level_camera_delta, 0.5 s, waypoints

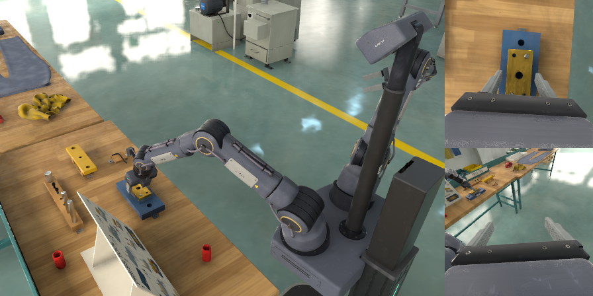R 607 700 1459, -86 43 26, 28 0 96, 110. L -314 1013 1159, -27 89 36, 80 0 60, 70. Base. Camera 1087, 1 58 81, 100 -2 0

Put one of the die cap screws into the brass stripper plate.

R501500500500500500500 L540436463483529512500 B500500500
